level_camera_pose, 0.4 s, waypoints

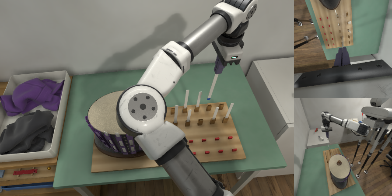R 205 525 508, -2 100 3, -16 -3 99, 1. Base. Camera 868, -4 79 61, 100 6 0
R551631377498600503484497599001 B500500500

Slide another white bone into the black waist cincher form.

R523616357496600505473495596000
